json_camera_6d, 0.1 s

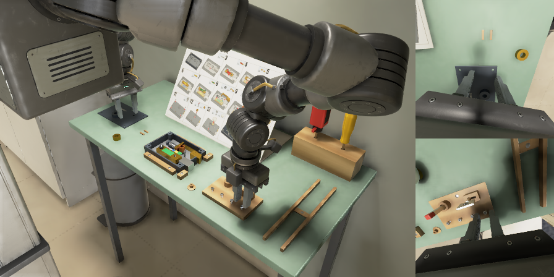R 85 150 855, 0 82 57, 68 42 -60, 20. L -278 -93 1200, 1 82 58, -81 34 -48, 45. Base. Camera 659, 0 -82 -57
{"right": {"position": [0.085, 0.150, 0.855], "rotation": [0.735, -0.391, 0.553, 0.678, 0.419, -0.604], "gripper": 0.020}, "left": {"position": [-0.278, -0.093, 1.200], "rotation": [0.588, 0.462, -0.664, -0.809, 0.344, -0.477], "gripper": 0.045}, "base": [0.000, 0.000, 0.000]}

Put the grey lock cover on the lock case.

{"right": {"position": [0.086, 0.151, 0.855], "rotation": [0.736, -0.391, 0.553, 0.677, 0.420, -0.604], "gripper": 0.020}, "left": {"position": [-0.315, -0.106, 1.231], "rotation": [0.523, 0.487, -0.700, -0.852, 0.306, -0.424], "gripper": 0.048}, "base": [0.000, 0.000, 0.000]}
